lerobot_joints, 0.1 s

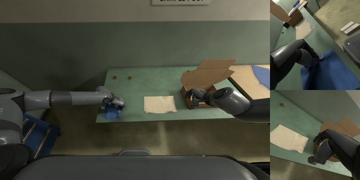R joints -9 147 -35 144 -9 -20 148, 396 -321 221, -1 2 -100, 99 -16 -1, 60, tips 17 9 123, 27 85 125, 6 86 124, -16 85 121. L joints 55 62 -89 110 85 -31 -33, 453 118 23, -1 7 -100, -9 99 7, 0, tips 16 -38 124, 24 -51 125, 6 -47 123, -13 -47 121. Torso joints 736. Base. Head 0 52. Camera 125 0 684, 61 0 -79, 0 -100 0
{"right_j1.pos": -8.9, "right_j2.pos": 146.9, "right_j3.pos": -35.1, "right_j4.pos": 144.2, "right_j5.pos": -8.7, "right_j6.pos": -20.1, "right_j7.pos": 147.7, "right_grip.pos": 62, "right_thumb_x.pos": 16.7, "right_thumb_y.pos": 9.0, "right_thumb_z.pos": 123.3, "right_index_x.pos": 27.0, "right_index_y.pos": 84.9, "right_index_z.pos": 124.6, "right_middle_x.pos": 5.6, "right_middle_y.pos": 85.7, "right_middle_z.pos": 124.1, "right_ring_x.pos": -16.0, "right_ring_y.pos": 85.0, "right_ring_z.pos": 121.2, "left_j1.pos": 55.3, "left_j2.pos": 62.3, "left_j3.pos": -89.4, "left_j4.pos": 110.4, "left_j5.pos": 85.1, "left_j6.pos": -30.7, "left_j7.pos": -32.8, "left_grip.pos": 0, "left_thumb_x.pos": 16.1, "left_thumb_y.pos": -37.9, "left_thumb_z.pos": 123.9, "left_index_x.pos": 23.8, "left_index_y.pos": -51.4, "left_index_z.pos": 125.2, "left_middle_x.pos": 5.6, "left_middle_y.pos": -47.5, "left_middle_z.pos": 123.2, "left_ring_x.pos": -12.6, "left_ring_y.pos": -47.1, "left_ring_z.pos": 121.2, "t1.pos": 736.1, "forward.pos": 0.0, "left.pos": 0.0, "turn_left.pos": 0.0, "pan.pos": 0.0, "tilt.pos": 52.1}

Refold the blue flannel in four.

{"right_j1.pos": -8.8, "right_j2.pos": 146.9, "right_j3.pos": -35.2, "right_j4.pos": 144.2, "right_j5.pos": -8.7, "right_j6.pos": -20.1, "right_j7.pos": 147.7, "right_grip.pos": 62, "right_thumb_x.pos": 16.7, "right_thumb_y.pos": 8.6, "right_thumb_z.pos": 123.3, "right_index_x.pos": 27.5, "right_index_y.pos": 84.7, "right_index_z.pos": 124.6, "right_middle_x.pos": 5.6, "right_middle_y.pos": 85.5, "right_middle_z.pos": 124.1, "right_ring_x.pos": -15.8, "right_ring_y.pos": 85.3, "right_ring_z.pos": 121.2, "left_j1.pos": 55.7, "left_j2.pos": 64.9, "left_j3.pos": -88.2, "left_j4.pos": 113.0, "left_j5.pos": 86.7, "left_j6.pos": -31.0, "left_j7.pos": -33.7, "left_grip.pos": 0, "left_thumb_x.pos": 21.8, "left_thumb_y.pos": -73.5, "left_thumb_z.pos": 106.1, "left_index_x.pos": 21.8, "left_index_y.pos": -28.1, "left_index_z.pos": 114.1, "left_middle_x.pos": 5.6, "left_middle_y.pos": -40.9, "left_middle_z.pos": 119.4, "left_ring_x.pos": -12.1, "left_ring_y.pos": -47.1, "left_ring_z.pos": 121.3, "t1.pos": 736.2, "forward.pos": 0.0, "left.pos": 0.0, "turn_left.pos": 0.0, "pan.pos": 0.1, "tilt.pos": 52.1}
